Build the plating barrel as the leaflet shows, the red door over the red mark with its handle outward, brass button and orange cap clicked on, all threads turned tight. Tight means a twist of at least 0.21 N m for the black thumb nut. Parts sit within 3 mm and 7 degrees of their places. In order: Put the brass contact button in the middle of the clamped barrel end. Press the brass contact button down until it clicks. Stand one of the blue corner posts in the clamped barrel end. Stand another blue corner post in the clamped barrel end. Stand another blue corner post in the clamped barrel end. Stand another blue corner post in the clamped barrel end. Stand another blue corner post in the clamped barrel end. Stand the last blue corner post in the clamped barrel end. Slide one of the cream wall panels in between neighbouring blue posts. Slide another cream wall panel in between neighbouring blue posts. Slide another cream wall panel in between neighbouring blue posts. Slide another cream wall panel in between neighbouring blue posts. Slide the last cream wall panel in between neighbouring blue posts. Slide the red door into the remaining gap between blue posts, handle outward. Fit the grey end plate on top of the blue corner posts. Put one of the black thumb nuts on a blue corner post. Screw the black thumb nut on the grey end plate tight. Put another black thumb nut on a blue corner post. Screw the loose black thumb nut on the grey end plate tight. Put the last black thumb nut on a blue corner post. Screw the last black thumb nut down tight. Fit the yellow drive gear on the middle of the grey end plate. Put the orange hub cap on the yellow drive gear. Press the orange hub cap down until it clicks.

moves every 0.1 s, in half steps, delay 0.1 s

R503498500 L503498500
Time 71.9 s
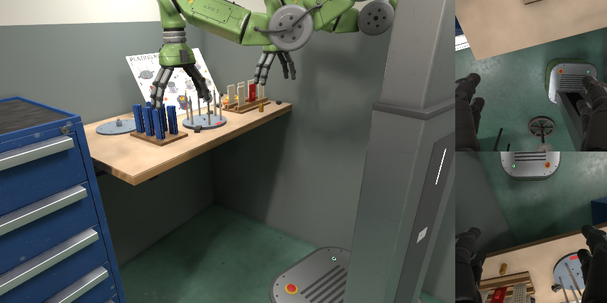C523 R540550525500600500419500442126t518426647i518574647m482574647r482426647e610504497 L464550458500600500581500558126t518574647i518426647m482426647r482574647e536507436

R501496499 L501494499
R503488497e500490500 L501488499e500490500
R503484497e501484499 L503484497e501486499
R503488500 L504488499e501488499
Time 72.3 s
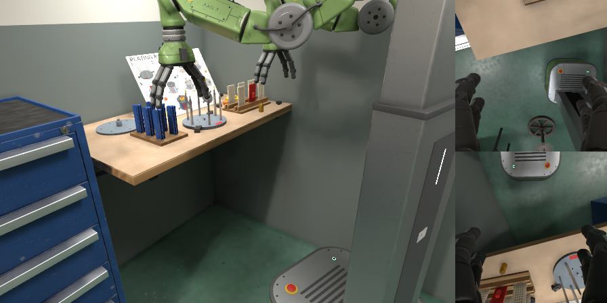C523 R540549525500600500419500442126t518426647i518574647m482574647r482426647e610503497 L464549458500600500581500558126t518574647i518426647m482426647r482574647e536506436

hold
hold
hold
hold
Rt500504500i500496500m500496500r500504500 L490490507500502500500t500495500i500505500m500505500r500495500
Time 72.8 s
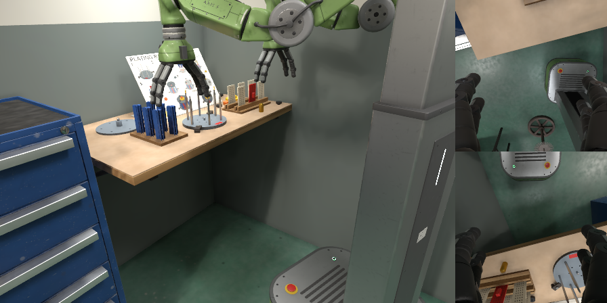C523 R540548525500600500419500442126t518426647i518574647m482574647r482426647e610501497 L464548458500600500581500558126t518574647i518426647m482426647r482574647e536504436

Rt500510500i500490500m500490500r500510500 L477478517t500490500i500510500m500510500r500490500
Rt500512500i500488500m500488500r500512500 L460464537501506501500t500488500i500512500m500512500r500488500
Rt500510500i500489500m500489500r500511500 L452456556501510501500t500490500i500511500m500511500r500489500
Rt500507500i500489500m500489500r500511500 L456458581500512500500t500493500i500511500m500511500r500489500
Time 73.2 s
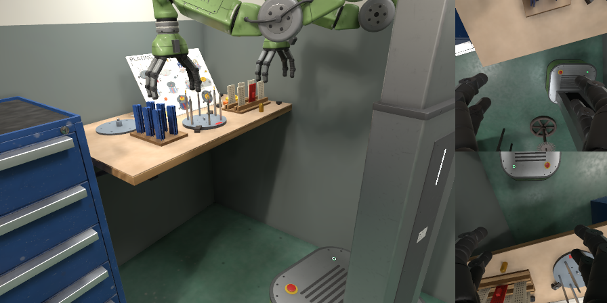C523 R540548525500600500419500442110t518437647i518563647m482563647r482437647e610501497 L458543463500600500583500556110t518563647i518437647m482437647r482563647e530502438

Rt500506500i500489500m500489500r500511500 L470470595500514500500t500495500i500511500m500511500r500489500
Rt500505500i500489500m500489500r500511500 L494484596501514501500t500495500i500511500m500511500r500489500e467488538
Rt500506500i500489500m500489500r500511500 L514494585501512501500t500494500i500511500m500511500r500489500e486498531
Rt500507500i500489500m500489500r500511500 L523496562501508501500t500493500i500511500m500511500r500489500e499502521
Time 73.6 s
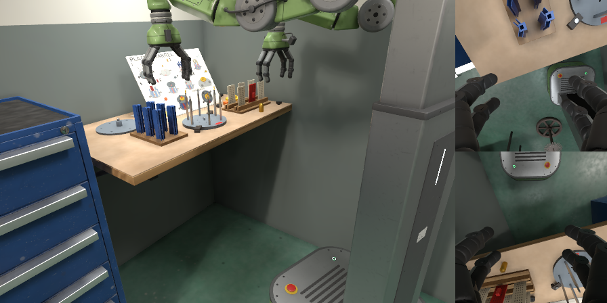C523 R540548525500600500419500442090t518445647i518550647m482550647r482450647e610501497 L453539482501600500588500548090t518556647i518450647m482450647r482550647e519496446

Rt500508500i500489500m500489500r500511500 L520496540t500492500i500511500m500511500r500489500e501500513
Rt500509500i500489500m500489500r500511500 L513498518501502501500t500491500i500512500m500512500r500488500e503500506
Rt500509500i500488500m500488500r500512500 Lt500491500i500512500m500512500r500488500e501500501
Rt500509500i500488500m500488500r500512500 Lt500491500i500512500m500512500r500488500
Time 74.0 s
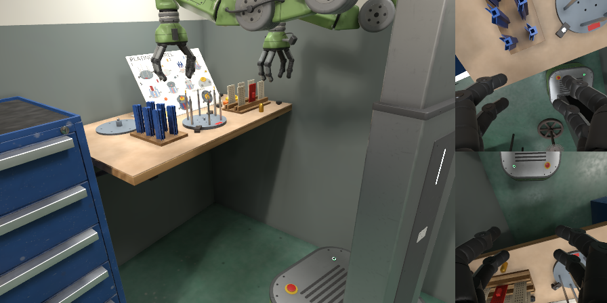C523 R540548525500600500419500442068t518454647i518538647m482538647r482462647e610501497 L456538489500600500589500545067t518546647i518463647m482463647r482537647e519496450

Rt500508500i500494500m500494500r500506500 Lt500491500i500505500m500505500r500495500
Rt500511500i500495500m500495500r500505500 Lt500489500i500505500m500505500r500495500
Rt500512499 Lt500488500
R504498499t500509498i500483496m500483496r500517496 Lt500491498i500516496m500516496r500484496
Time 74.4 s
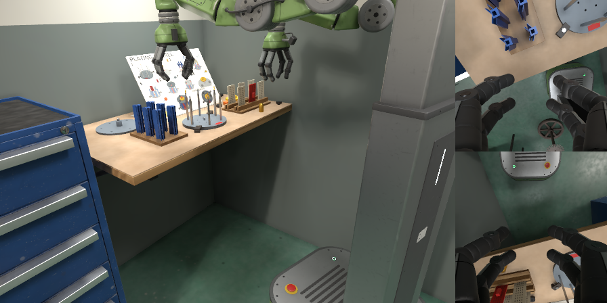C523 R540548525500600500419500442047t518466647i518529647m482529647r482471647e610501497 L456538489500600500589500545047t518534647i518471647m482471647r482529647e519496449

R506498497t500502500i500499500m500499500r500501500 L504496499t500498500i500501500m500501500r500499500
Rt500504500i500495499m500495499r500505499 Lt500495499i500505499m500505499r500495499
Rt500501501i500507501m500507501r500493501 L504498499t500499500i500494501m500494501r500506501
hold
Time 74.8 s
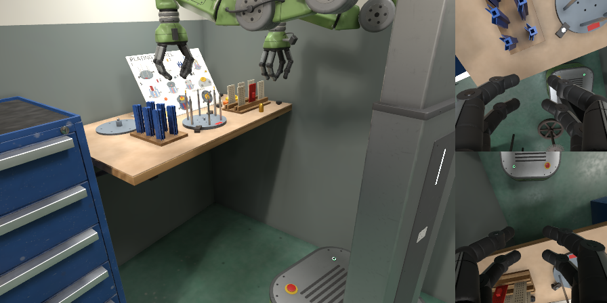C523 R540548525500600500419500442034t518473646i518523646m482523646r482477646e610501497 L456538489500600500589500545034t518527646i518477646m482477646r482523646e519496449

Lt500501501
B502503503
B507512511
B515524522
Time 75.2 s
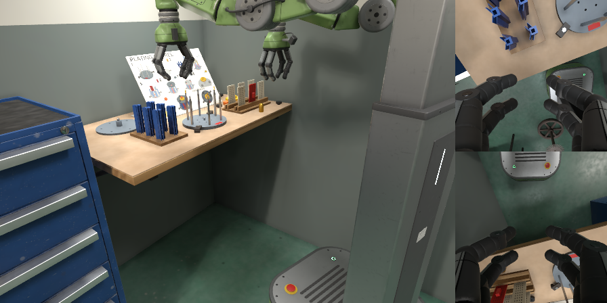C523 R539548525500600500419500441038t518473647i518527646m482527646r482473646e610501497 L456538489499600500589501545037t518527647i518474646m482474646r482526646e519496449

B522536533
B528546542
B531553548
B532555550
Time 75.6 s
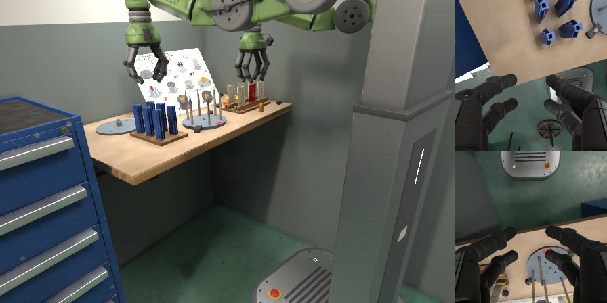C523 R514548517500600500425500433038t518473647i518527646m482527646r482473646e590501496 L434538472499600500584501554037t518527647i518474646m482474646r482526646e503496441

B530552548
B527546542
B521536534
B514525523
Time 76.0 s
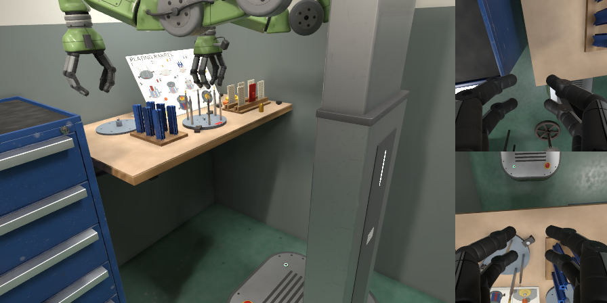C523 R479548502501600500435501424038t518473647i518527646m482527646r482473646e558501492 L406539447500600500576500565037t518527647i518474646m482474646r482526646e480496425

B507511511
hold
hold
hold
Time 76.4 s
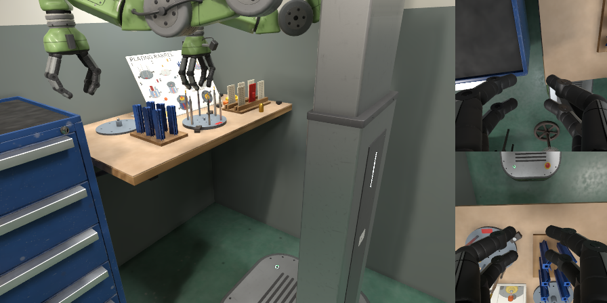C523 R474548498500600500437500422038t518473647i518527646m482527646r482473646e549501490 L402538442500600500574500567037t518527647i518474646m482474646r482526646e474496420

hold
hold
hold
hold
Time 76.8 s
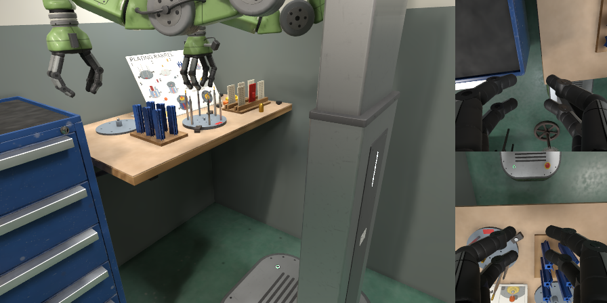C523 R474548499500600500437500422038t518473647i518527646m482527646r482473646e549501490 L402538442500600500574500567037t518527647i518474646m482474646r482526646e474496420

hold
hold
hold
E496503
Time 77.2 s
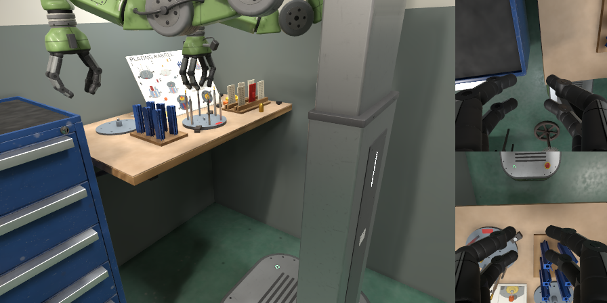C523 R474548499500600500437500422038t518473647i518527646m482527646r482473646e549501490 L402538442500600500574500567037t518527647i518474646m482474646r482526646e474496420

E481514
E464526
E459530
E469523
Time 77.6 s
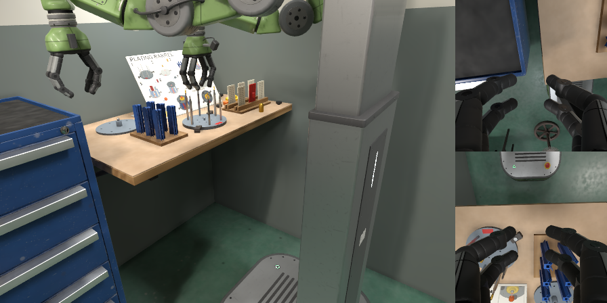C523 R474548499500600500437500422038t518473647i518527646m482527646r482473646e549501490 L402538442500600500574500567037t518527647i518474646m482474646r482526646e474496420

hold
hold
hold
hold
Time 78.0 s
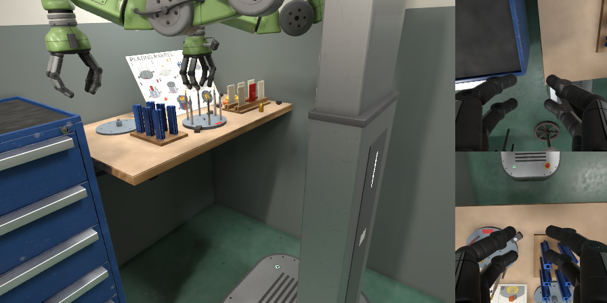C523 R474548499500600500437500422038t518473647i518527646m482527646r482473646e549501490 L402538442500600500574500567037t518527647i518474646m482474646r482526646e474496420

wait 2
R504498515
R508498532
R515500563500498500500
R523500589e503504516
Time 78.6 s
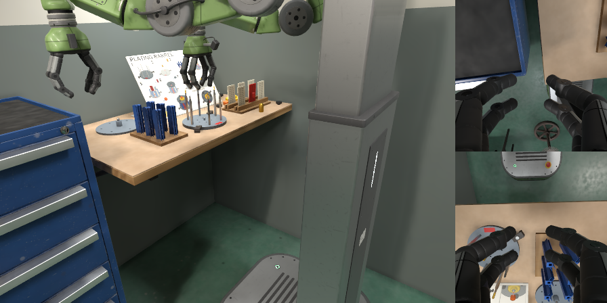C523 R474548502500600500437500422038t518473647i518527646m482527646r482473646e549501491 L402538442500600500574500567037t518527647i518474646m482474646r482526646e474496420

R533500610500498500500e502502519
R540500619e502498522
R547498619501498502500
R555500615503496500500
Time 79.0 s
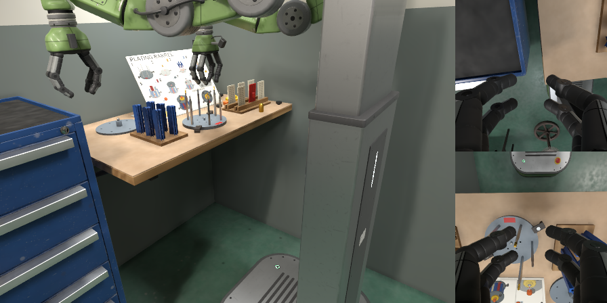C523 R480548523500600499438499421038t518473647i518527646m482527646r482473646e550501494 L402538442500600500574500567037t518527647i518474646m482474646r482526646e474496420

R563506609e505510522 Le498498501
R569516604502498499500
R577532598502498499500
R583546593503496500500
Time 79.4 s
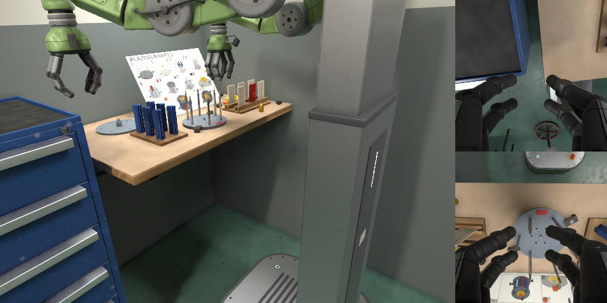C523 R492550545500600499440499420038t518473647i518527646m482527646r482473646e551502499 L402538442500600500574500567037t518527647i518474646m482474646r482526646e474496420

R592564585
R598572580502498499500
R605576575502498499500
R608574570503496500500e517516512
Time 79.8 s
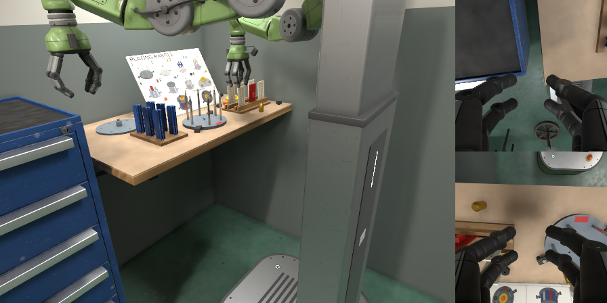C523 R510562564499600499441499419038t518473647i518527646m482527646r482473646e555507502 L402538442500600500574500567037t518527647i518474646m482474646r482526646e474495420

R606568558
R596558546
R574542530503498497500
R546526519
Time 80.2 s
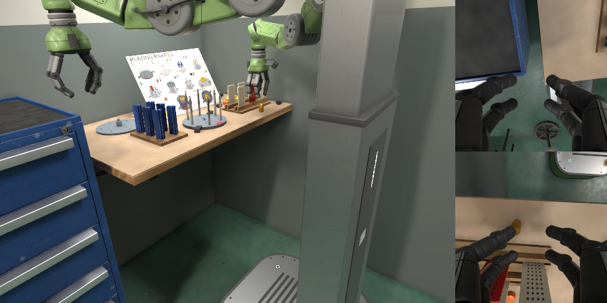C523 R531576576499600499443498418038t518473647i518527646m482527646r482473646e558510505 L402538442500600500574500567037t518527647i518474646m482474646r482526646e474495420

R522512508
hold
hold
R500498497500500500500
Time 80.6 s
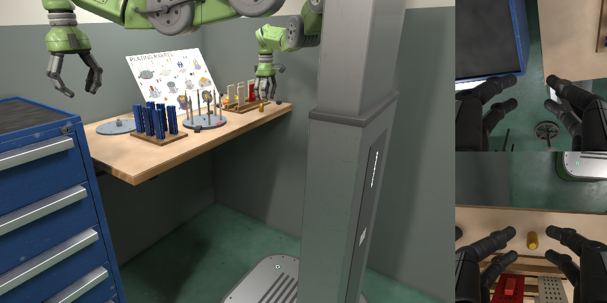C523 R537579579500600500444500417038t518473647i518527646m482527646r482473646e559511505 L402538442500600500574500567037t518527647i518474646m482474646r482526646e474495420

hold
R502502499
R499520498
R497538497
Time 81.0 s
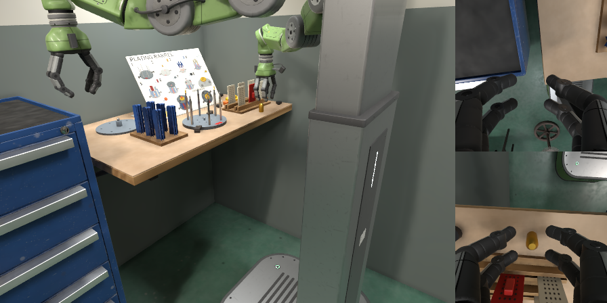C523 R537580579500600500444500417038t518473647i518527646m482527646r482473646e559511505 L402538442500600500574500567037t518527647i518474646m482474646r482526646e474495420

R497546497
R499540498
R500522500
hold
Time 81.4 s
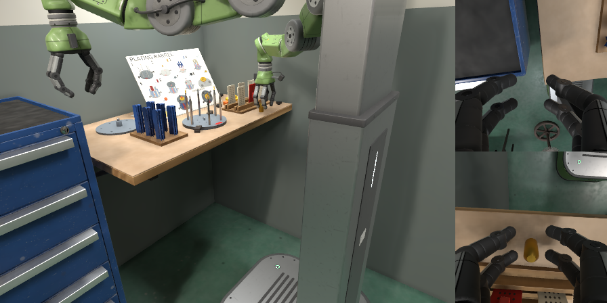C523 R536589579500600499444499417038t518473647i518527646m482527646r482473646e559514506 L402538442500600500574500567037t518527647i518474646m482474646r482526646e474495420

hold
R503498497
Rm500498501r500502501
hold
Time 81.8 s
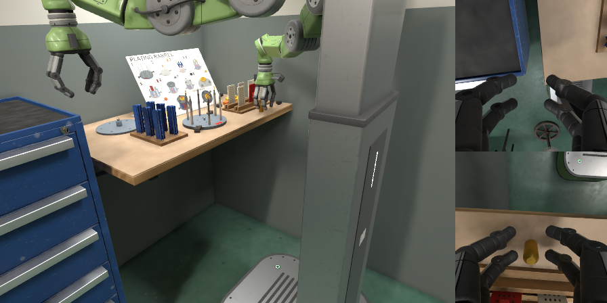C523 R536589579500600500444500417038t518473647i518527646m482527646r482473646e559514506 L402538442500600500574500567037t518527647i518474646m482474646r482526646e474495420

hold
Rm500498501r500502501
Rm500498501r500502501
Rm500498501r500502501
Rm500497500r500503500
Rm500496500r500504500
Rm500496500r500504500
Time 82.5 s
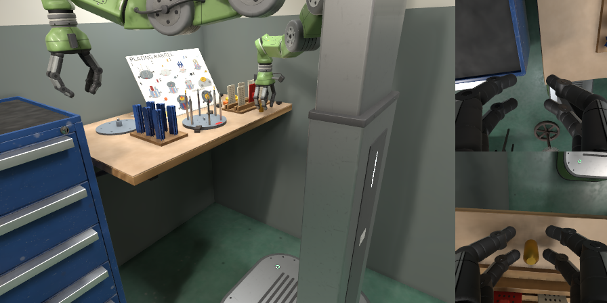C523 R536589579500600500444500417038t518473647i518527646m482523648r482477648e559514506 L402538442500600500574500567037t518527647i518474646m482474646r482526646e474495420

Rm500496500r500504500
Rm500496499r500504499
Rm500495499r500505499
Rm500495499r500505499
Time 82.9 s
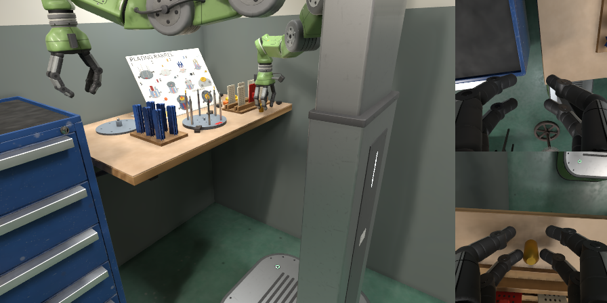C523 R536589579500600500444500417038t518473647i518527646m482519648r482481648e559514506 L402538442500600500574500567037t518527647i518474646m482474646r482526646e474495420

hold
Rm500496499
Rr500504499
R499500498
hold
Rm500496499
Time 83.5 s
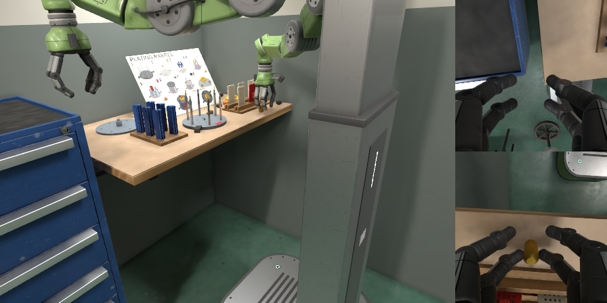C523 R536589579500600500444500417038t518473647i518527646m482517648r482482648e559514506 L402538442500600500574500567037t518527647i518474646m482474646r482526646e474495420

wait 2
R500492497
R499484498
R490460498
R478436495500502500500
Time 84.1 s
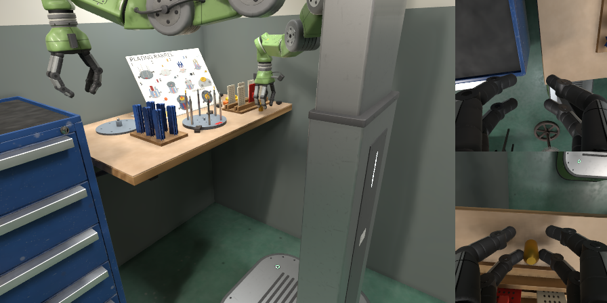C523 R536587579500600500444500417038t518473647i518527646m482517648r482482648e559514506 L402538442500600500574500567037t518527647i518474646m482474646r482526646e474495420

R452416492
R429410486500502500500
R407406478498502501500
R392408469498504501500
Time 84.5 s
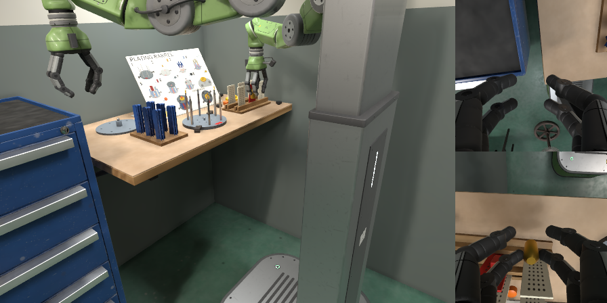C523 R525570577500600500442500418038t518473647i518527646m482517648r482482648e557510506 L402538442500600500574500567037t518527647i518474646m482474646r482526646e474495420

R389414461498504501500
R393426453498504501500
R396446445498504501500e463474505
R400468437498504501500e463482499
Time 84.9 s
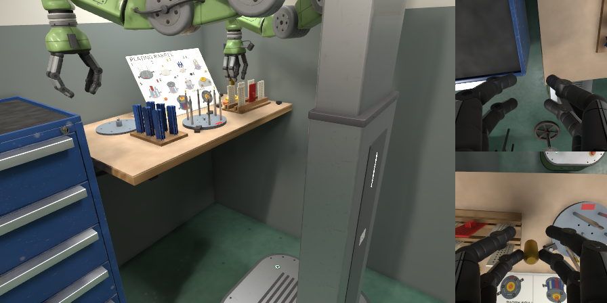C523 R502554568500600500440500420038t518473647i518527646m482517648r482482648e550504508 L402538442500600500574500567037t518527647i518474646m482474646r482526646e474495420

R405486430498504501500
R411498425
R422512427498502501500
R437526432500502503500
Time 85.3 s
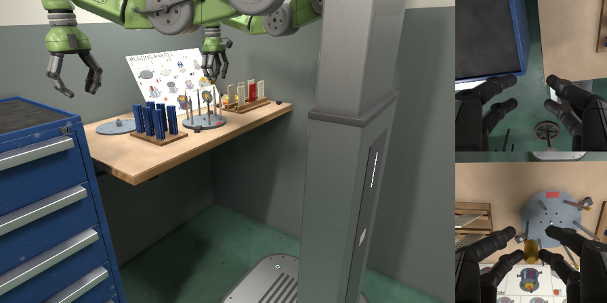C523 R482551554500600500438500421038t518473647i518527646m482517648r482482648e542502507 L402538442500600500574500567037t518527647i518474646m482474646r482526646e474495420

R457532450500502503500
R476530468
R491518486
hold
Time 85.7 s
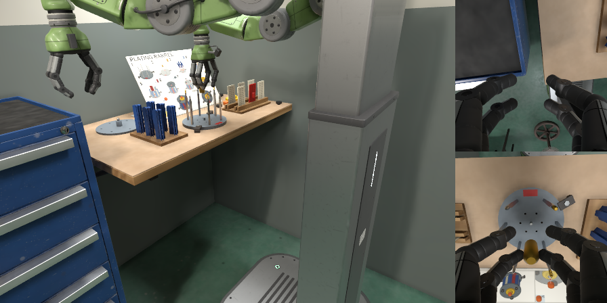C523 R474558545500600500437500422038t518473647i518527646m482517648r482482648e539505504 L402538442500600500574500567037t518527647i518474646m482474646r482526646e474495420

hold
hold
hold
hold
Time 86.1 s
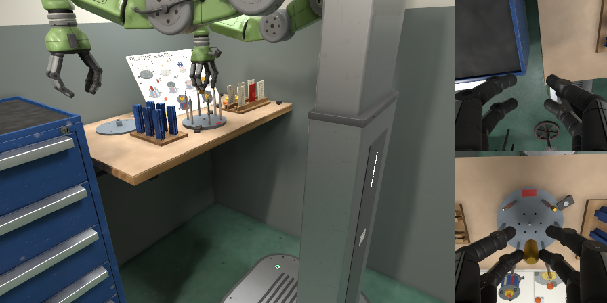C523 R473558545499600499437499422038t518473647i518527646m482517648r482482648e539506504 L402538442500600500574500567037t518527647i518474646m482474646r482526646e474495420

R502516499
R503536500500502500500
R504548499
R504548499500500500500
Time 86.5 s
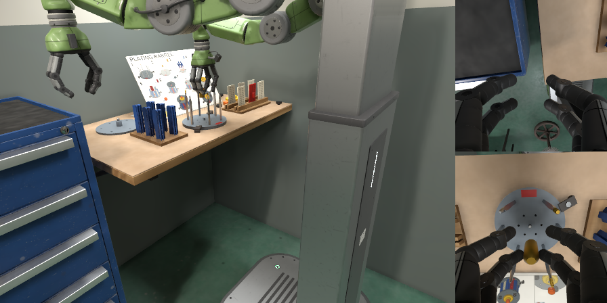C523 R473563545500600499437499423038t518473647i518527646m482517648r482482648e539507504 L402538442500600500574500567037t518527647i518474646m482474646r482526646e474495420

R504548499
R504548499500500500500
R504548499
R503546500
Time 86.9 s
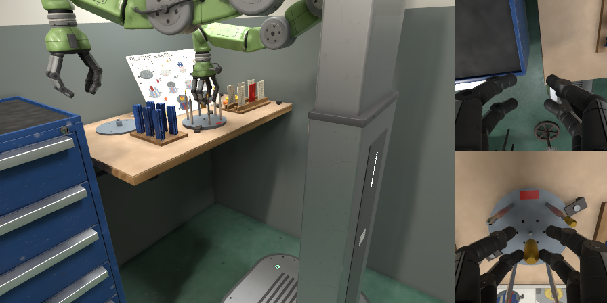C523 R474574544500600499437499422038t518473647i518527646m482517648r482482648e539511504 L402538442500600500574500567037t518527647i518474646m482474646r482526646e474495420

R503540500
R502532499
R502524499
R502518499
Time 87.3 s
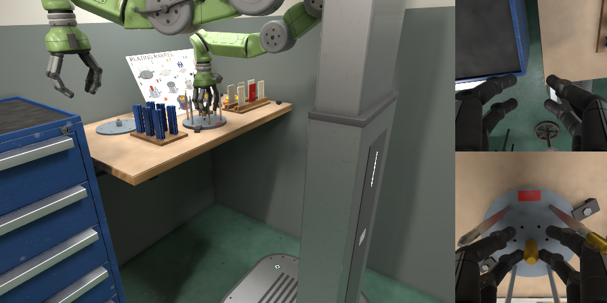C523 R474582545500600499437499422038t518473647i518527646m482517648r482482648e539514504 L402538442500600500574500567037t518527647i518474646m482474646r482526646e474495420

R504514499
R503512500
R502508499
hold
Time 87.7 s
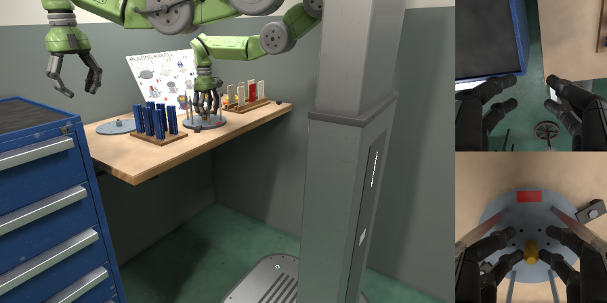C523 R474585545500600499437499422038t518473647i518527646m482517648r482482648e539515504 L402538442500600500574500567037t518527647i518474646m482474646r482526646e474495420

hold
hold
Rm500498499r500502499
Rm500499500r500501500
Rt500499500i500501500m500501500r500499500
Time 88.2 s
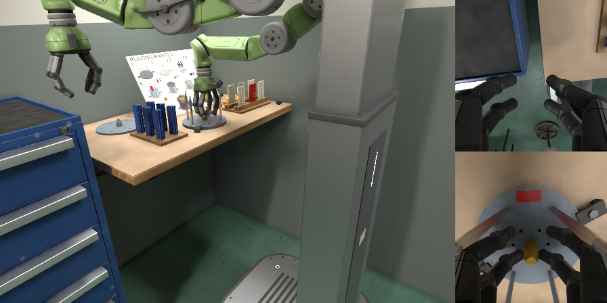C523 R474585544500600499437499422038t518473647i518527646m482517648r482482648e539515504 L402538442500600500574500567037t518527647i518474646m482474646r482526646e474495420

Rt500498500i500502500m500502500r500498500
Rt500497500i500503500m500503500r500497500
Rt500499500i500502500
Rt500501500i500499500m500504499r500497499
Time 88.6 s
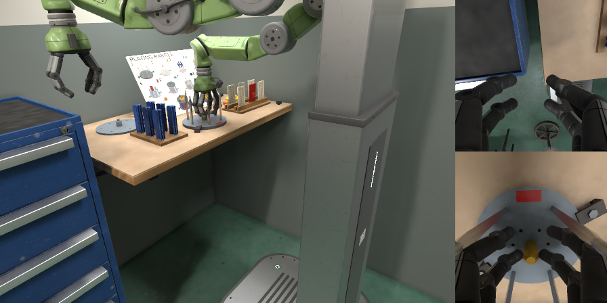C523 R474585544500600499437499422041t518471647i518528646m482519648r482480648e539515504 L402538442500600500574500567037t518527647i518474646m482474646r482526646e474495420

Rt500503500i500497500m500507499r500493499
Rr500495499
hold
R503492500
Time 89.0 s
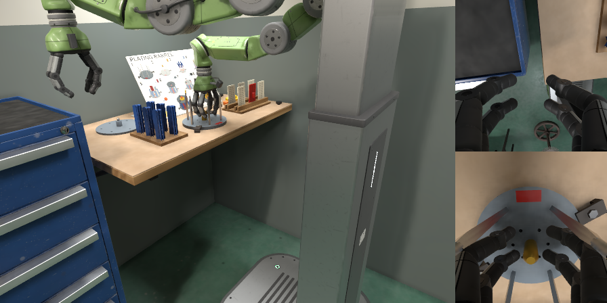C523 R474585544500600499437499422038t518473647i518527646m482525647r482475647e539515504 L402538442500600500574500567037t518527647i518474646m482474646r482526646e474495420

R503478500
R503468500
R503466500
R503474500502500499500m500499500
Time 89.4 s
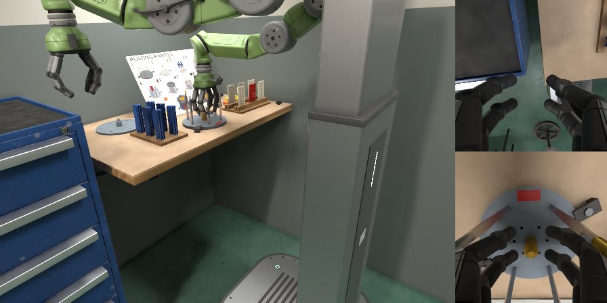C523 R474582545500600499437499422037t518474647i518526646m482527647r482474647e540514504 L402538442500600500574500567037t518527647i518474646m482474646r482526646e474495420

R502486499
hold
hold
hold
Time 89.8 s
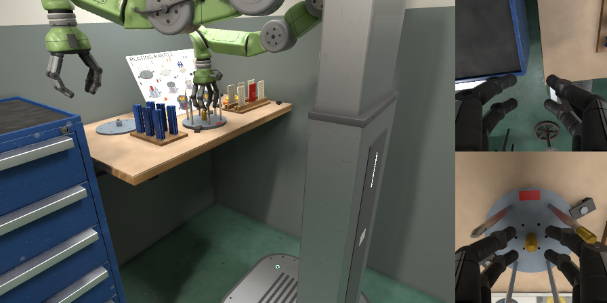C523 R474578545500600500437500422037t518474647i518526646m482526647r482474647e539513504 L402538442500600500574500567037t518527647i518474646m482474646r482526646e474495420

Rm500489501r500511501
R503498500
Rm500488500r500512500
Rm500489499r500512499
hold
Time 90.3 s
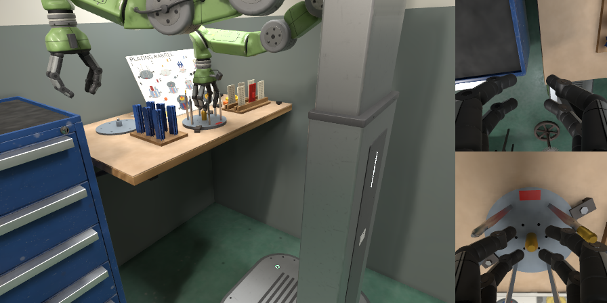C523 R474578545500600500437500422037t518474647i518526646m482516648r482483648e539513504 L402538442500600500574500567037t518527647i518474646m482474646r482526646e474495420

Rr500506499
hold
hold
hold
R503508500501498502500
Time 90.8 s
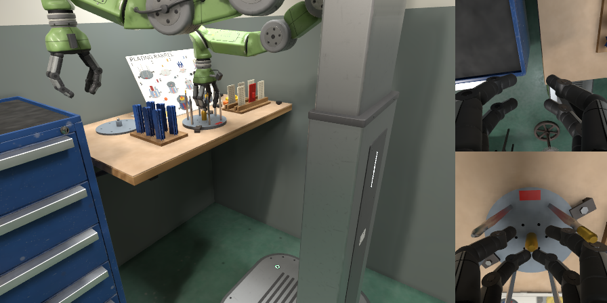C523 R474578545500600500437500422037t518474647i518526646m482509647r482492647e539513504 L402538442500600500574500567037t518527647i518474646m482474646r482526646e474495420

R503518500
R504522499
R503518500
R504524499m500498499
